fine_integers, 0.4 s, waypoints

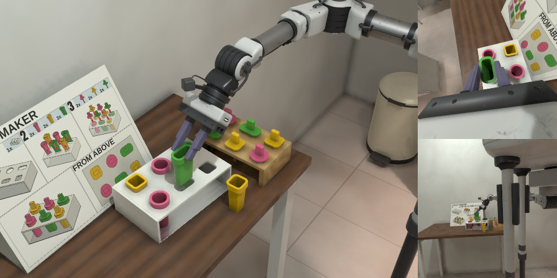R 347 687 183, -30 66 -69, 91 41 0, 32. Base. Camera -527 980 998, 71 -29 -65, -38 -92 -1
34664,68711,18332,-13037,-20151,-5611,3170,0,0,0

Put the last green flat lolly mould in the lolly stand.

34750,68690,13109,-13095,-20118,-5447,1895,-4,5,0
